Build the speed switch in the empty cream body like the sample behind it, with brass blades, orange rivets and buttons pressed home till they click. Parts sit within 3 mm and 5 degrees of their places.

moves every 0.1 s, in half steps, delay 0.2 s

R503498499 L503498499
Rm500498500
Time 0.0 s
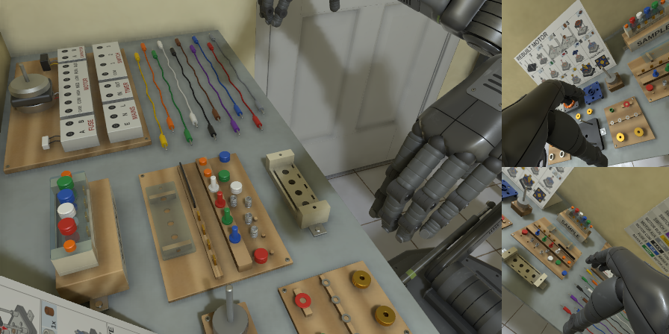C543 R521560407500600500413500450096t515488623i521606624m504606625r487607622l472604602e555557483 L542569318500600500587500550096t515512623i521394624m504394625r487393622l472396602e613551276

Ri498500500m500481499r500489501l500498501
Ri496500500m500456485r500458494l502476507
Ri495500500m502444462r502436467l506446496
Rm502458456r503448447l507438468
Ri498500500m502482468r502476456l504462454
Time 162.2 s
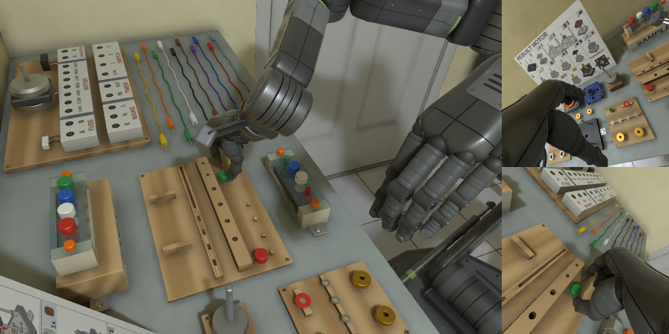C543 R488620382497600504443495582017t515524624i515569626m506544574r490540566l479539560e533558431 L542569318500600500587500550096t515512623i521394624m504394625r487393622l472396602e613550276

R503516499
hold
hold
hold
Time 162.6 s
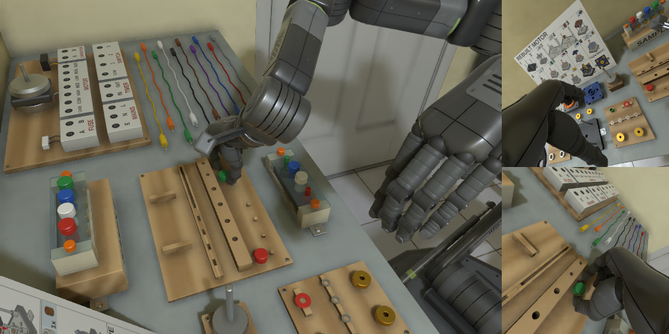C543 R488624382497600504443495582017t515524624i515569626m506544574r490540566l479539560e533559430 L541570318500600500587500550096t515512623i521394624m504394625r487393622l472396602e613551276

Rt501502500i500496499
Rt500504500i500493499
Rt500504500i500494500
Rt500504500
Rt500504500i500496500
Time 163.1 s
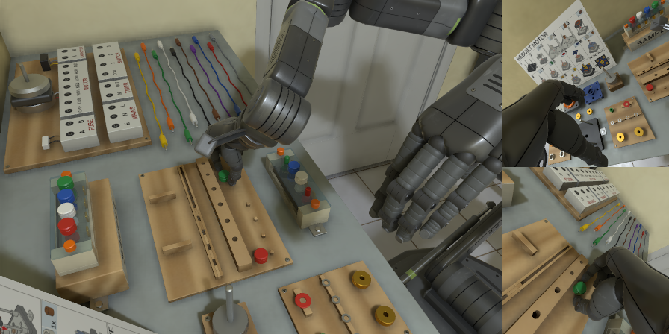C543 R488624382497600504443495582014t515526624i515566625m506544574r490540566l479539560e533560430 L542569318500600500587500550096t515512623i521394624m504394625r487393622l472396602e613550276

Rt500504500i500494500
Rt500499500i500498500
Rt501504499i501495498m500500499l500501499
Rt501509498i501492497m500500497r500500497l500500497
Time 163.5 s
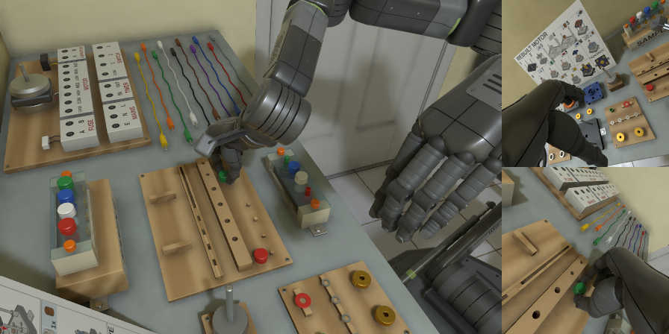C543 R488624382497600504443495582009t515529624i515562626m506544574r490540566l479539560e533560430 L542569318500600500587500550096t515512623i521394624m504394625r487393622l472396602e613550276

Rl501500497
Rt501510497i501493498m500500497r500500497l501500497
R503498499i501492498m500500497r500500497l501501497
R503496499m500500497
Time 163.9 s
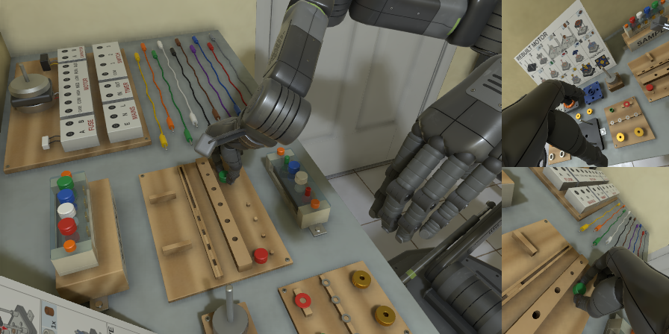C543 R488624382497600504443495582008t515530624i516561625m506544572r490540563l479539557e533560430 L542570318500600500587500550096t515512623i521394624m504394625r487393622l472396602e613550276

R504488500500496500500t500508498m500500497r500500497l500500498
R507478500500490500500m500500497r500500497l500500498
R513472501499480502500
R521472501500472500500t501508498m500500497r499501498l500501498
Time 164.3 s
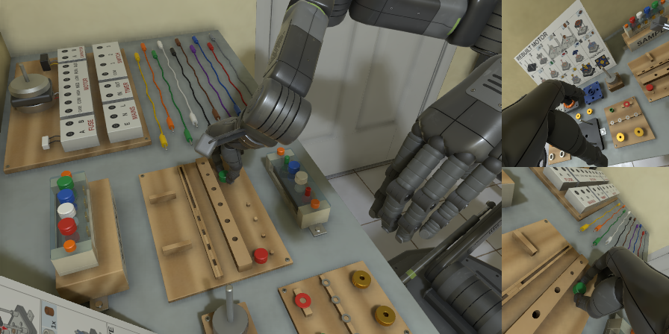C543 R488623382497600504442495581007t515530624i515561626m506544569r491540560l479540554e533559431 L541570318500600500587500550096t515512623i521394624m504394625r487393622l472396602e613551276

R528474503500464500500
R531476502500460500500m500500497r499501498
R531480502500458500500
R532482501500458500500m500501498r500501499l500501499
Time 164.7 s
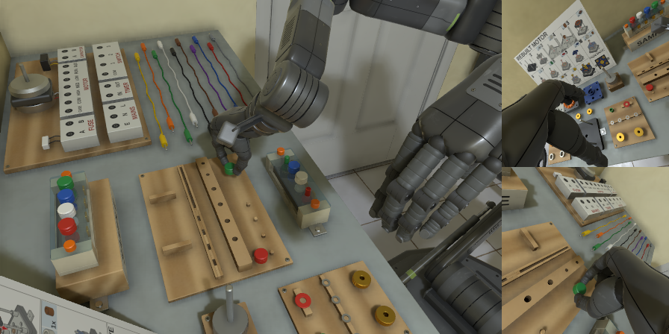C543 R491619382497600504429495570008t515530624i515561626m507544565r490541558l479540552e534556437 L542569318500600500587500550096t515512623i521394624m504394625r487393622l472396602e613550276

R531482502500458500500
R530482501498458499500
R530484501498458499500r500502499
R530486501500458500500
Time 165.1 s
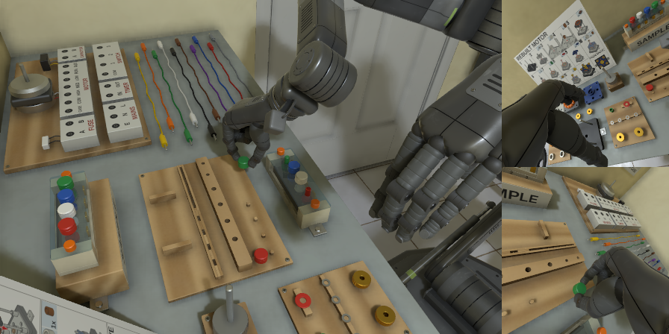C543 R497615383495600503412495547008t515530624i515561626m507545563r490542556l478541551e536554446 L542570318500600500587500550096t515512623i521394624m504394625r487393622l472396602e613551276

R531486502500458500500e515498541
R531486502500458500500e519498542
R531486502500458500500e519500542
R534488502500458500500
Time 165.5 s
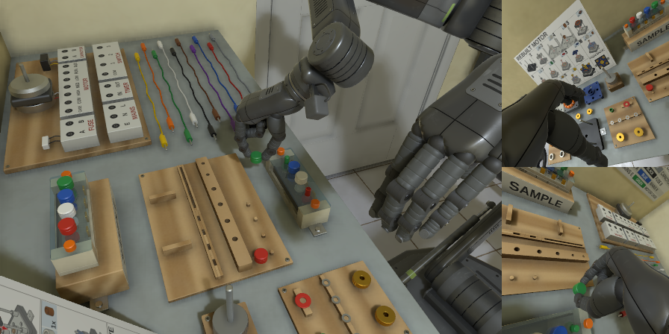C543 R503613383495600501402495520008t515530624i515561626m507545563r490543556l478542551e539554456 L541569318500600500587500550096t515512623i521394624m504394625r487393622l472396602e613550276

R534486502500458500500
R537488501500458500500
R537490501500462500500
R534494502498468499500
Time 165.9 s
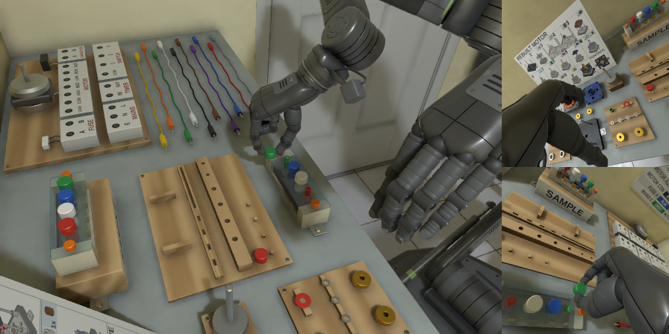C543 R509611383495600500401495491008t515530624i515561626m507545563r490543556l478542551e543555465 L541570318500600500587500550096t515512623i521394624m504394625r487393622l472396602e613551276

R527500502498478499500
R521504501500484500500
hold
hold
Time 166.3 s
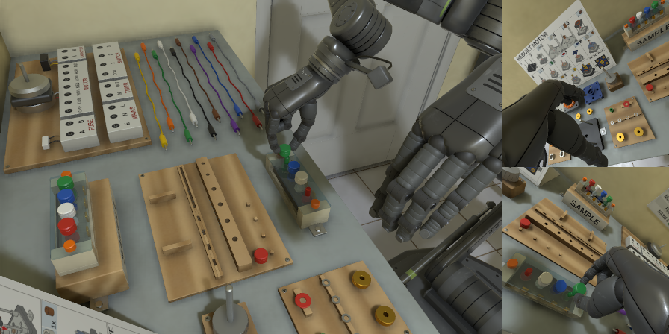C543 R515610384496600498405495469008t515530624i515561626m507545563r490543556l478542551e547557472 L542569318500600500587500550096t515512623i521394624m504394625r487393622l472396602e613551276

hold
hold
R500500500
R500502500
R500506500
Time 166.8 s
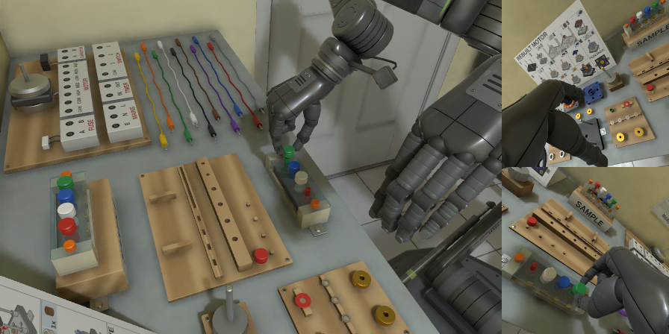C543 R516611384495600498406495466008t515530624i515561626m507545563r490543556l478542551e547558473 L542570318500600500587500550096t515512623i521394624m504394625r487393622l472396602e613551276

R501506498
R501506498
R503506499
hold
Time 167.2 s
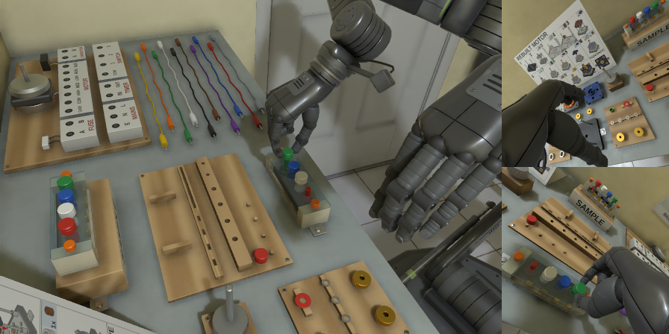C543 R515612384496600498406495466008t515530624i515561626m507545563r490543556l478542551e547558472 L542570318500600500587500550096t515512623i521394624m504394625r487393622l472396602e613551276

hold
hold
Rt501506499i501494498
Rt500502500i500498500
Rt500499500i500501500
